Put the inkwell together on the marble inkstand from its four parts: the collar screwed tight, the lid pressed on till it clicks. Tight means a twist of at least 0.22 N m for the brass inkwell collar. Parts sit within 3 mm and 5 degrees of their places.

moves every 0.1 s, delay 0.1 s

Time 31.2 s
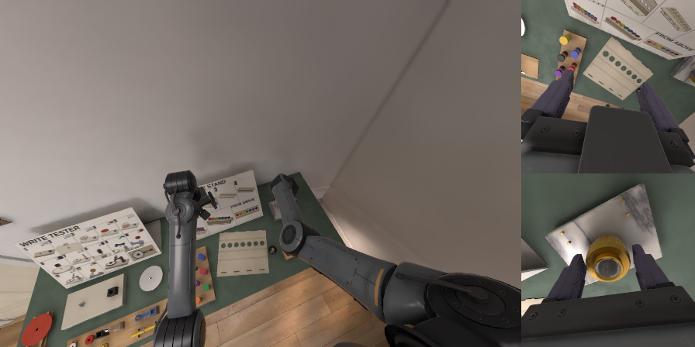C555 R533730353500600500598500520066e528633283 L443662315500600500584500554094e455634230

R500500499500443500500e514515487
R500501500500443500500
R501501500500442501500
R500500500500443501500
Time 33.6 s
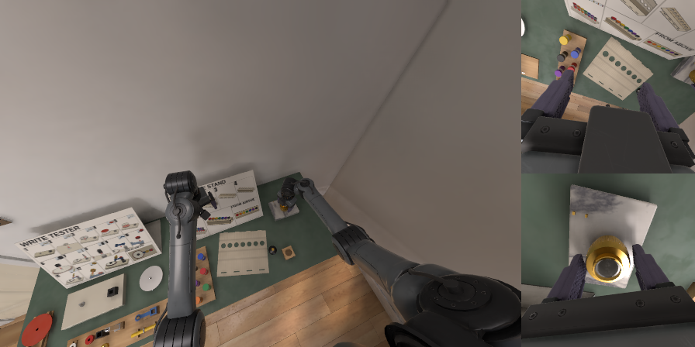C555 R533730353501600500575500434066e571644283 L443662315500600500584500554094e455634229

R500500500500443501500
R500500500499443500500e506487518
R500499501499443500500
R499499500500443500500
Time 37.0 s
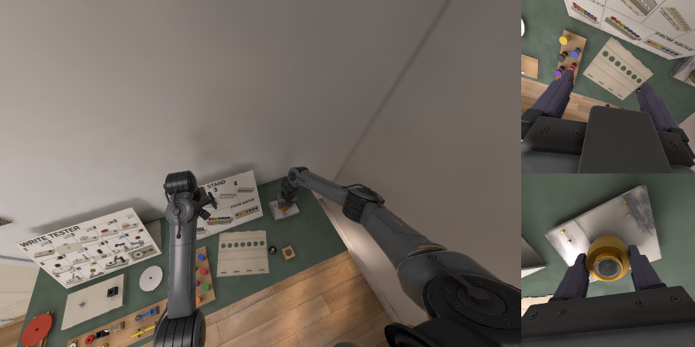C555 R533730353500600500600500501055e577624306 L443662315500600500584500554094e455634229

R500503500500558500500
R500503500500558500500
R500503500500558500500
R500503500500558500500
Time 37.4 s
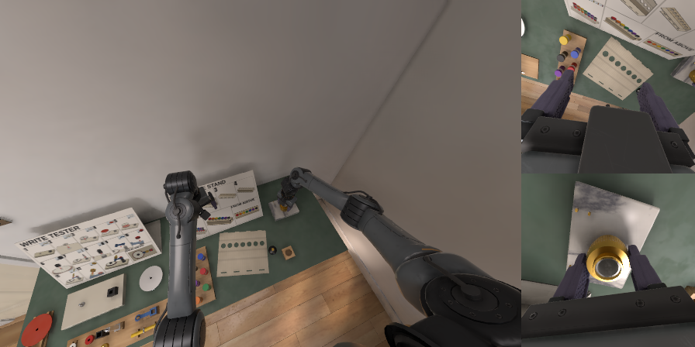C555 R533730353500600500564500423055e577628302 L443662315500600500584500554094e455634229

R501503500500558500500
R501503500501558500500
R501503500501558500500
R501503499500559500500
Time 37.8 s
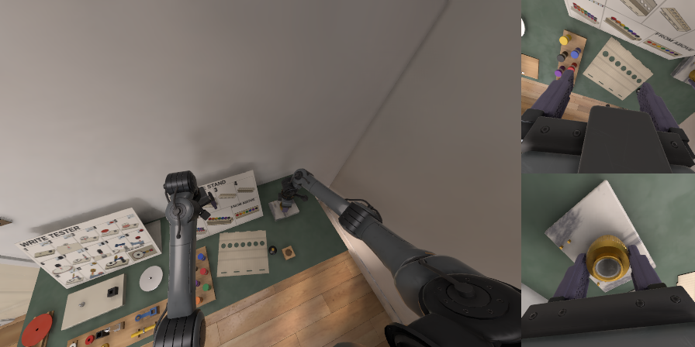C555 R533730353500600500482500402055e576633298 L443662315500600500584500554094e455634229

R501503499500558500500
R500503499500558500500
R500503499500558500500
R500503499500558500500
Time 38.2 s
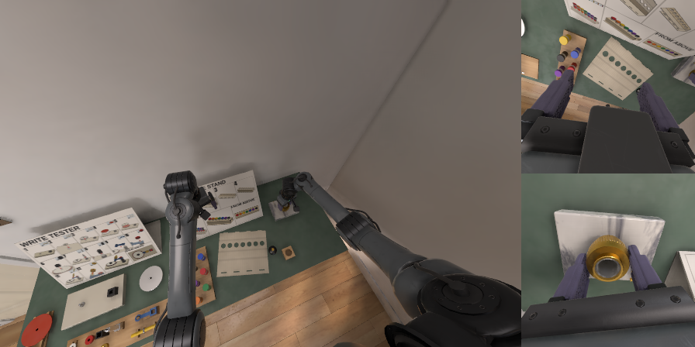C555 R533730353500600500412500452055e574638292 L443662315500600500584500554094e455634229

R500503499500558500500
R500503499500558500500
R500503499500558500500
R500503499500558500500
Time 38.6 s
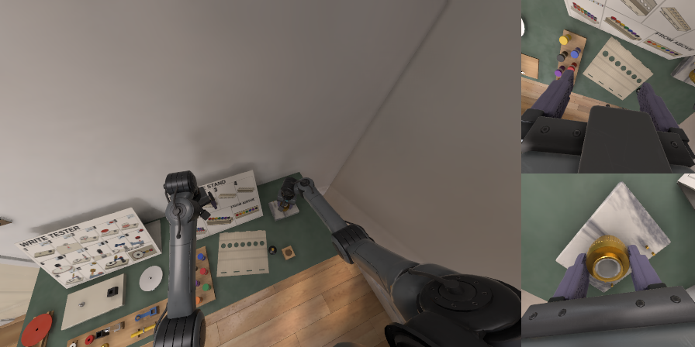C555 R533731354500600500407500538055e570644283 L443662315500600500584500554094e455634229

R500503499501558500500
R499503499501558500500
R499503499500558501500
R499503499500558501500
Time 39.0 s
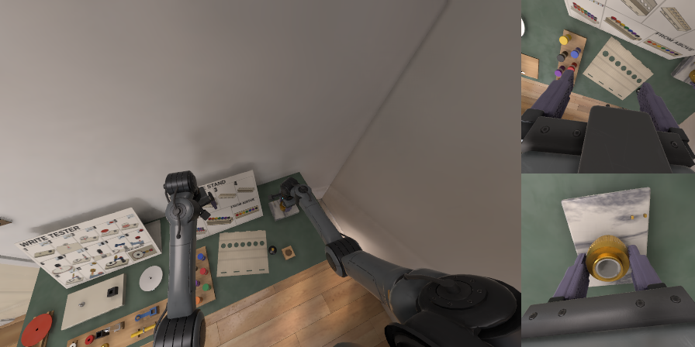C555 R533731353501600500470500596055e565648275 L443662315500600500584500554094e455634229

R499503499501558501500
R499503500501558500500
R499503500500559500500e487500496
R499503500500558500500
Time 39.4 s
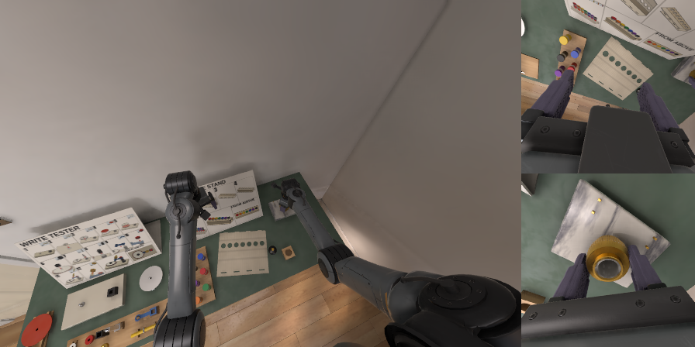C555 R533731353500600500555500583055e558650270 L443662315500600500584500554094e455634229

R499503501501558501500e476495501
R500503501501558501500e464489508
R500503502500558500500e457482516
R500503501500557500500e459478520
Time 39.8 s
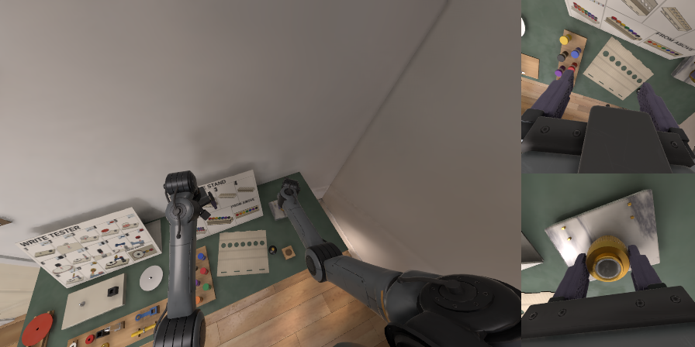C555 R533731353500600500600500510056e548647271 L442662315500600500584500554094e455634230

R500502501500550500500e466477520
R500502501500542500500e473477519
R500502500500534500500e479480516
R500502500500528500500e485483513
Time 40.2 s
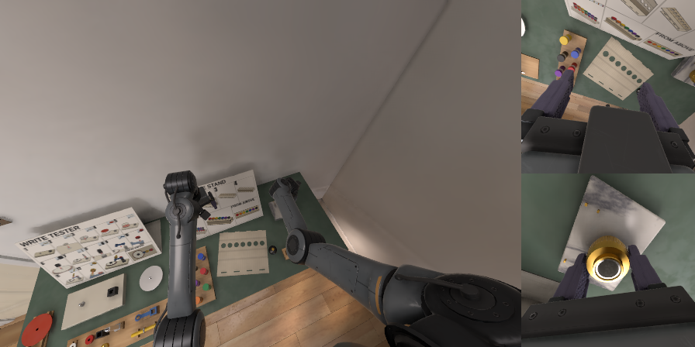C555 R533731353500600500582500442056e533638279 L443662315500600500584500554094e455634230

R500502500500522500500e490487511
R500502499500516500500
R499501498500509501500e496494504
hold
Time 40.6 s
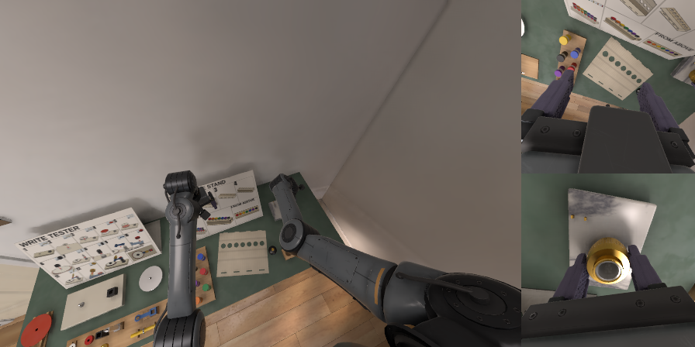C555 R533731353500600500563500422056e528632283 L443662315500600500584500554094e455634229

hold
hold
R499501499500501500514
R499501499500501500513
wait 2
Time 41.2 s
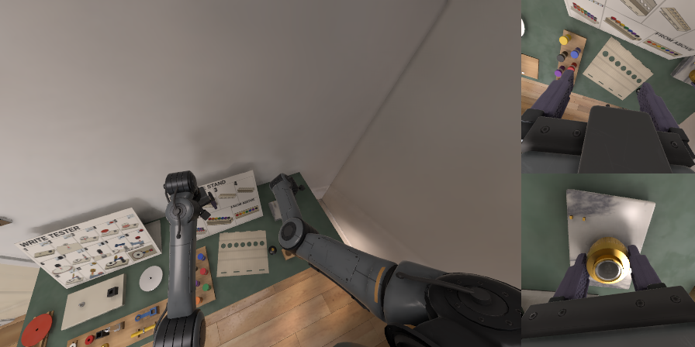C555 R533731353500600501561500421055e527631284 L443662315500600500584500554094e455634229

hold
hold
hold
hold
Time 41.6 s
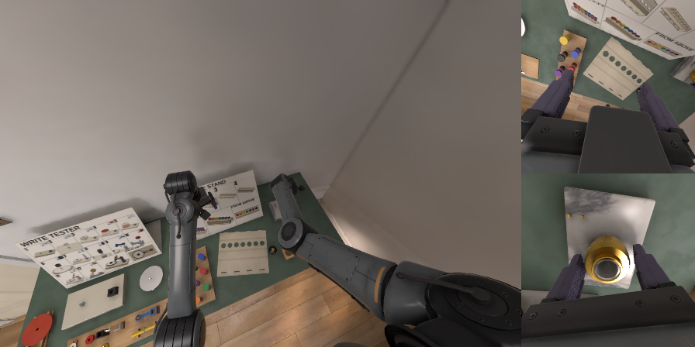C555 R533732353500600500561500421068e527631284 L443662315500600500584500554094e455634229

hold
R500500500500500500472
hold
hold
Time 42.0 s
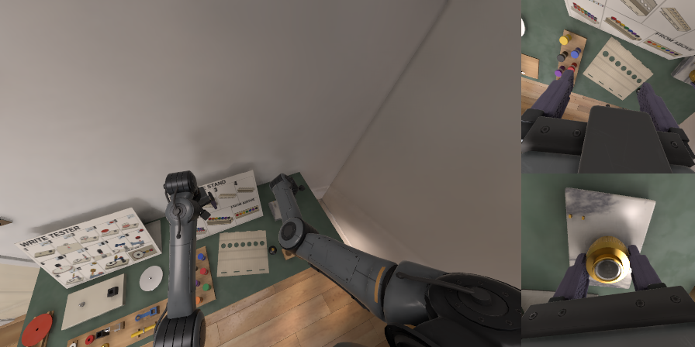C555 R533731353500600500561500421055e527631284 L443662315500600500584500554094e455634229

hold
R501500500500502500500
R501500500500510500500e496495505
R501500500500520500500e493489509
R500500499500522500500
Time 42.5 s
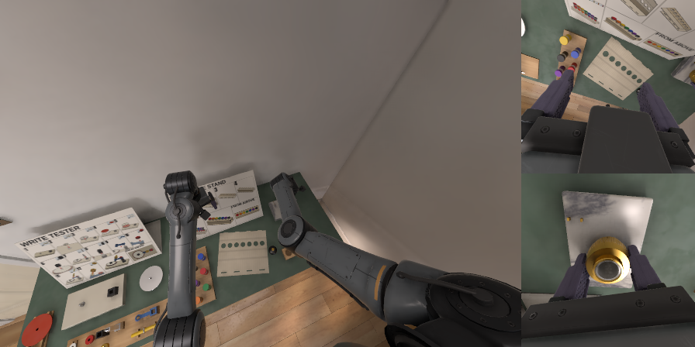C555 R533731353500600500553500415055e527630285 L443662315500600500584500554094e455634229

R500500499500520501500e495490508
R500500499500517501500
R500500500500513500500
R500500500500508500500
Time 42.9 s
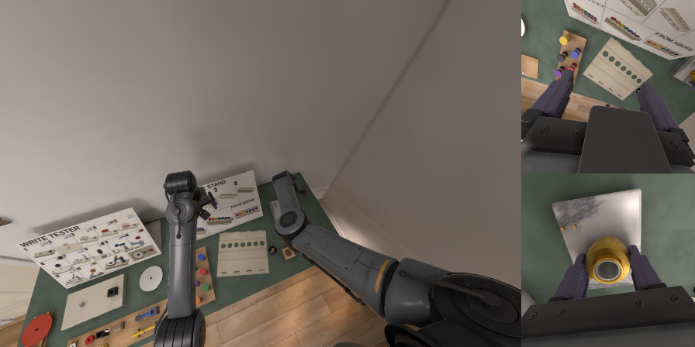C555 R533731353500600500530500405056e525626288 L443662315500600500584500554094e455634229

hold
hold
R500500500500502500515
R500500500500502500513
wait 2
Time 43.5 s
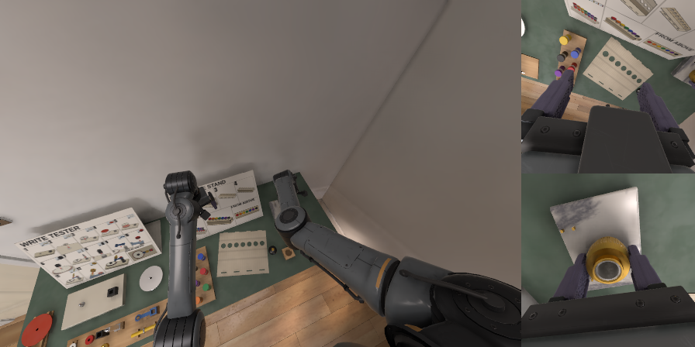C555 R533731353500600500527500404055e524624290 L443662315500600500584500554094e455634229

hold
hold
hold
hold
R500489500500475500500
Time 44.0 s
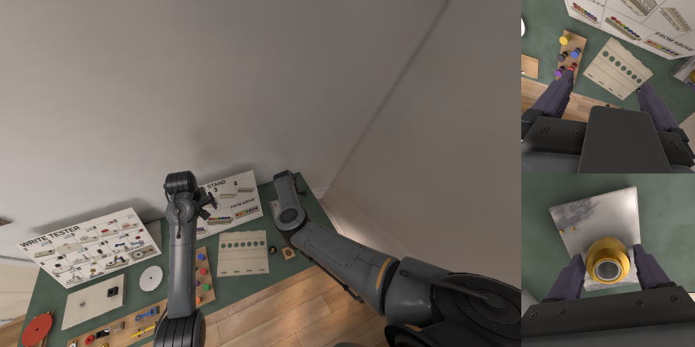C555 R533731353500600500525500403068e524624290 L443662315500600500584500554094e455634229

R500478498500451500500
R496471490500444500500
R494469484500447500500
R495480488499467500500e497512480
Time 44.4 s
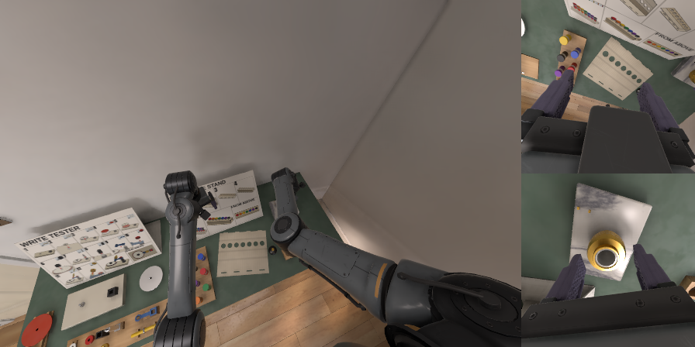C555 R533723352500600501575500433069e520626283 L443662315500600500584500554094e455634229

R499494496499489500500e510516489
Re515516493
Re516515493
Re516515493
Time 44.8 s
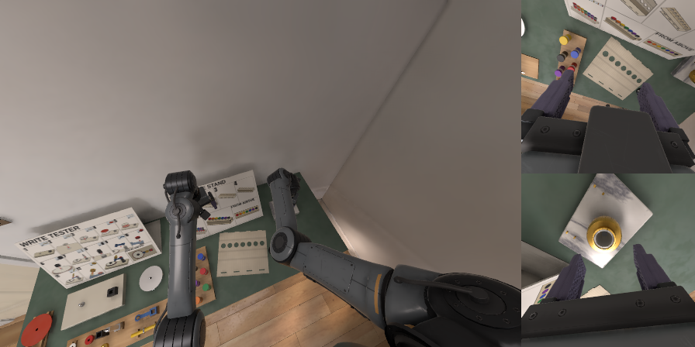C555 R532717349500600500591500458068e522632277 L443662315500600500584500554094e455634229

Re517515493
R500500500e518514493
Re519513493
Re519513494
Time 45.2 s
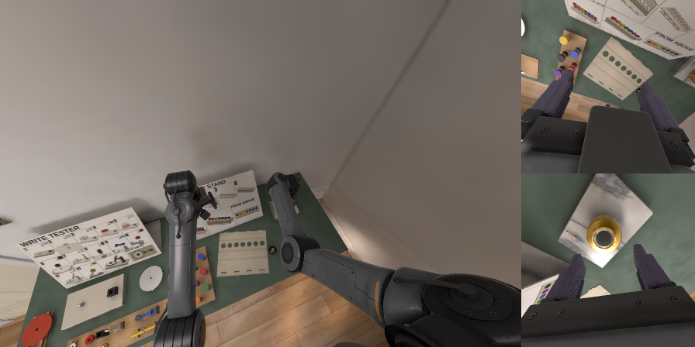C555 R532718349500600500591500458068e530638274 L443662315500600500584500554094e455634229

Re519512494
Re520511493
Re519511493
R500500500500499501468e518510493
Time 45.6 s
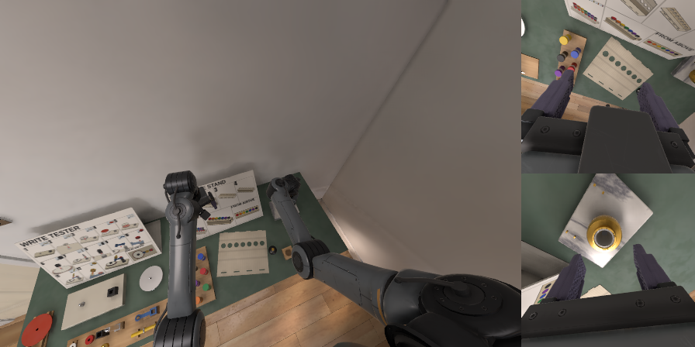C555 R532718349500600500591500458068e538644272 L443662315500600500584500554094e455634229

R496502488500484500500e518513483
R490504470500461500500e522517467
R486507457500447501500e526518458
R486509455500444501500e525516456
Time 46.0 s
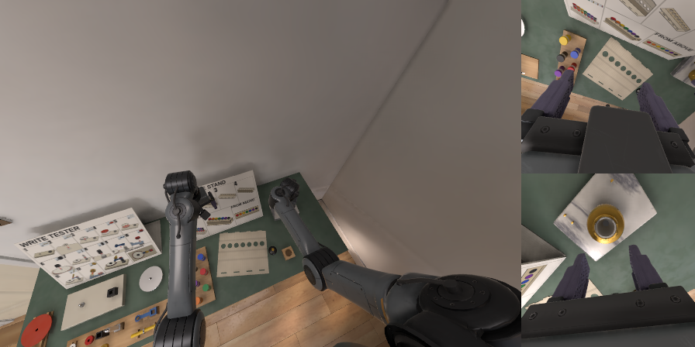C555 R530718342501600500599499485050e548650264 L442662315500600500584500554094e455634229

R486509457500443500500
R486508457500443500500
R486508456500454501500
R486509456500470501500
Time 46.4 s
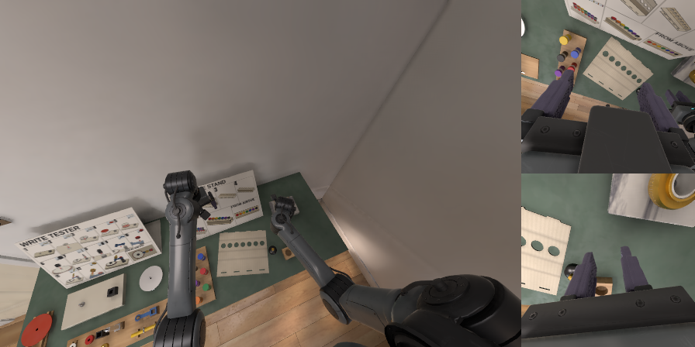C555 R523722323501600500574499567036e559655246 L443662315500600500584500554094e455634230

R485511457500484501500
R486514459500494500500
R489515466
R492514477
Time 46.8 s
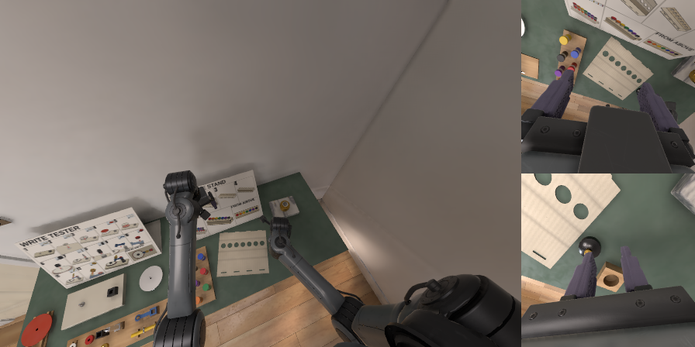C555 R517727303500600500551500586036e564655233 L443662315500600500584500554094e455634230

R496509488
hold
hold
hold
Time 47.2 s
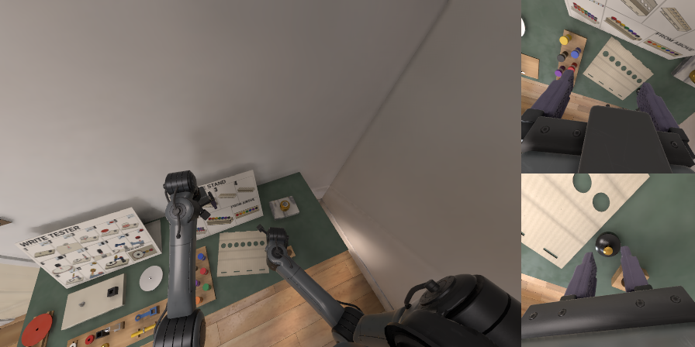C555 R515731297500600500551500586036e562654228 L443662315500600500584500554094e455634230

R500502500
R500511500
R499519500
R499518499e490498497
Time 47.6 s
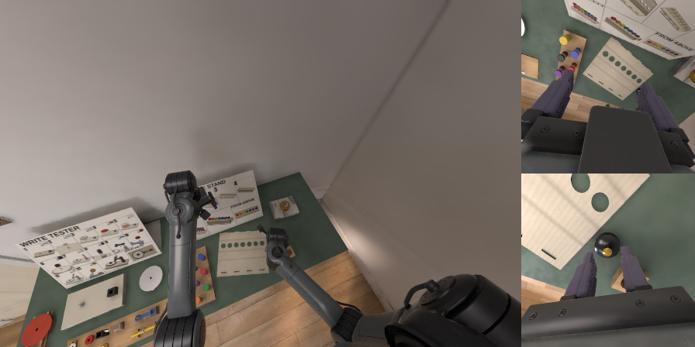C555 R515733297500600500551500586036e560654228 L443662315500600500584500554094e455634229

R500512500e495499498
R501506501e498499499
hold
R500500500
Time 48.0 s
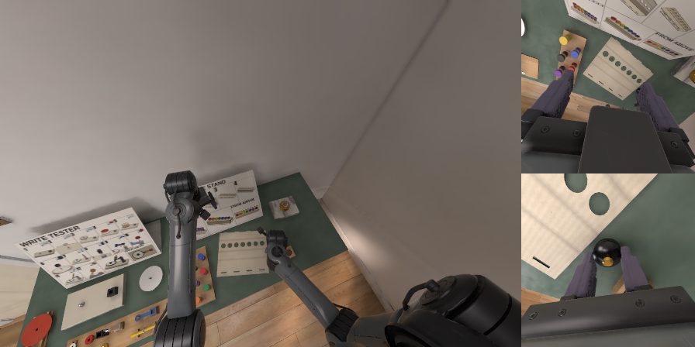C555 R515739297500600500551500586036e557654227 L443662315500600500584500554094e455634229

R500500500500500500471
hold
R500500500
hold
hold
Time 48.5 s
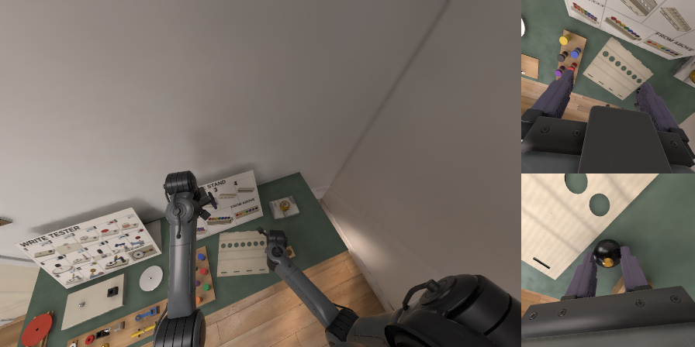C555 R515739297500600500551500586028e557654227 L443662315500600500584500554094e455634229

hold
hold
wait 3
R500487500
R500473501
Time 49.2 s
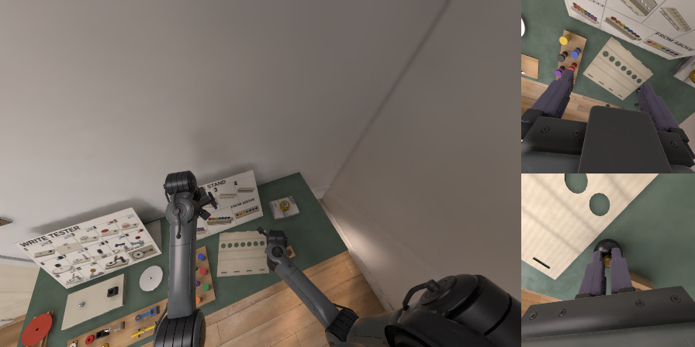C555 R515739297500600500551500586013e557654227 L443662315500600500584500554094e455634229

R502464505
R504461512
R508470525
R512482537
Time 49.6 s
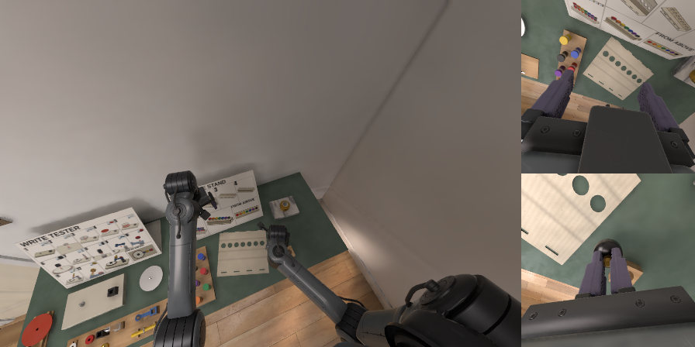C555 R516725299500600501551499586013e567655232 L443662315500600500584500554094e455634229

R514489544
R515493545
R515494545
R515495545
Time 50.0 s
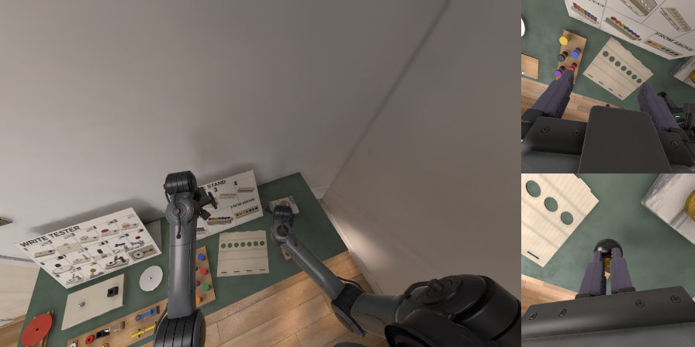C555 R522719317500600500551500586013e564655244 L443662315500600500584500554094e455634229

R515494546
R515494545
R515496545
R514497543
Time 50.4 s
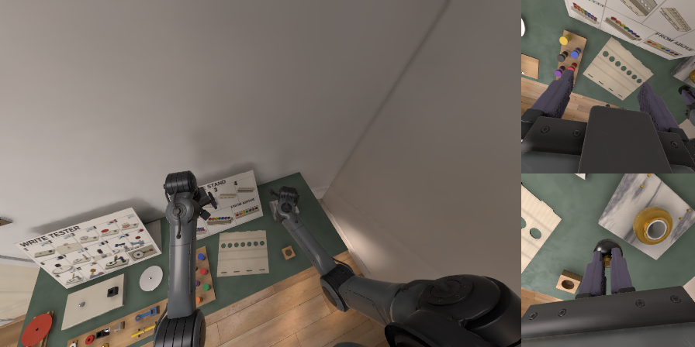C555 R528716338500600500551500586013e558653257 L443662315500600500584500554094e455634229

R511498534
R507500522
R504502510
hold
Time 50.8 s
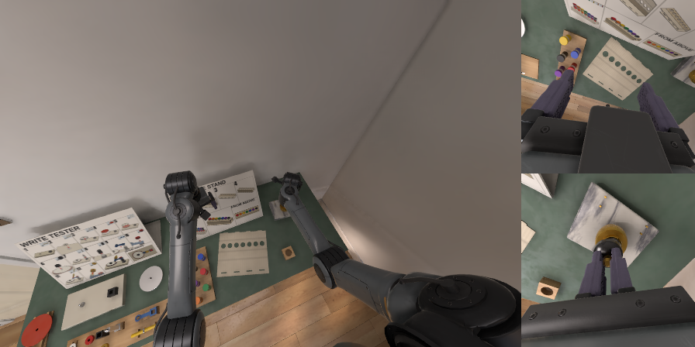C555 R533716353500600500551500586013e554650268 L443662315500600500584500554094e455634229

hold
hold
hold
R500502500
R500505500
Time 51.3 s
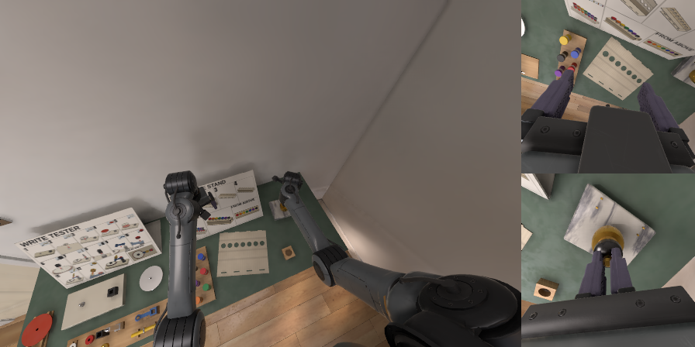C555 R533716353500600500551500586013e554649269 L443662315500600500584500554094e455634229

R500506500
R500505500
R500505500
R500505500
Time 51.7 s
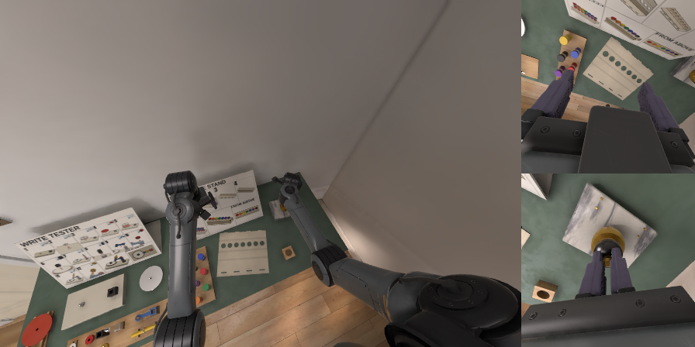C555 R533719353500600500551500586013e553649269 L443662315500600500584500554094e455634229

R500505500
R500506500
R500506500
R499505500e501501499
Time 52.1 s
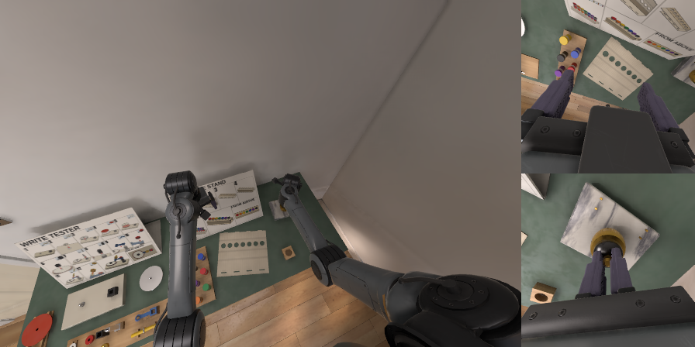C555 R534721353500600500551500586013e552649269 L443662315500600500584500554094e455634229

R500507499
R500507499
R500507500
hold
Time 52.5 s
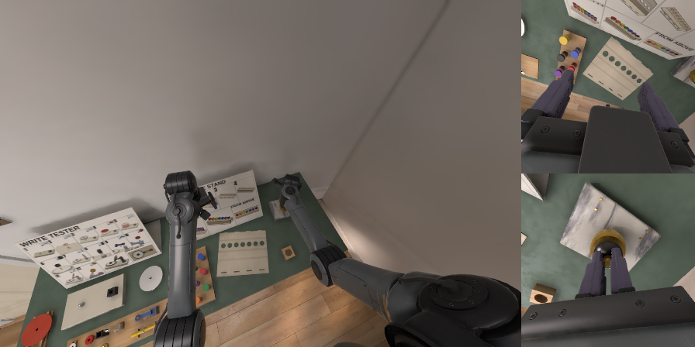C555 R533722353500600500551500586013e552649269 L443662315500600500584500554094e455634229

hold
R500503500
R500501500500500500521
R500500500
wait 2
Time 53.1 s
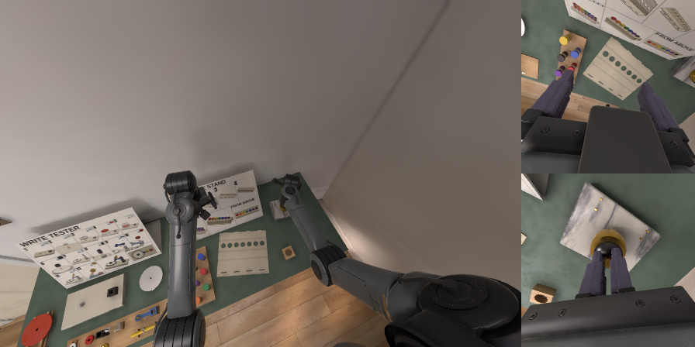C555 R533722353500600500551500586013e552649269 L443662315500600500584500554094e455634229

hold
hold
R500498500
R500488500
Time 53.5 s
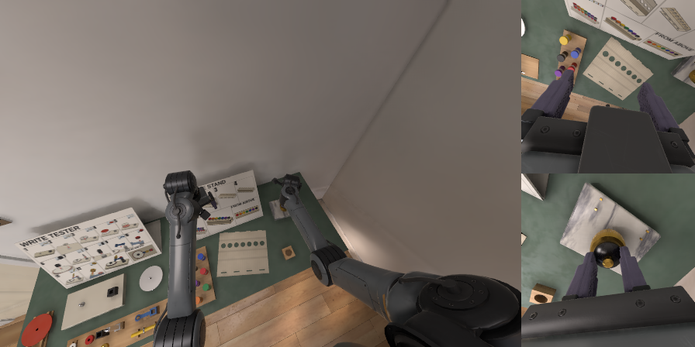C555 R533722353500600500551500586034e552649269 L443662315500600500584500554094e455634229

R500476500
R499465501
R496459503
R492456505
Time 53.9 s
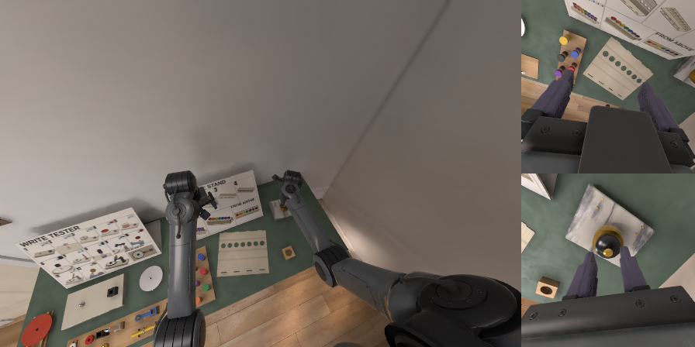C555 R533712353500600500551500586034e556650269 L443662315500600500584500554094e455634230

R489458507
R490468506
R493479504
R496490502
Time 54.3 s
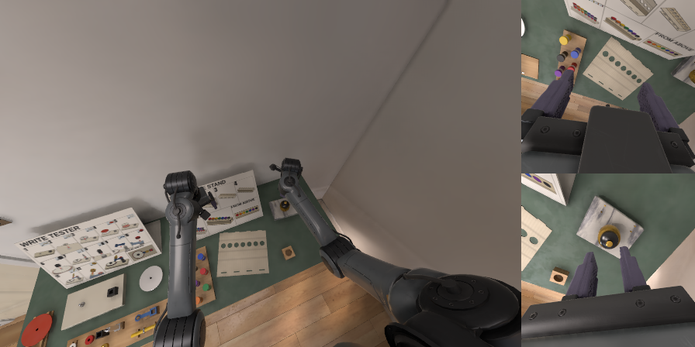C555 R529694356500600500551500586034e561648275 L443662315500600500584500554094e455634229

hold
hold
hold
hold
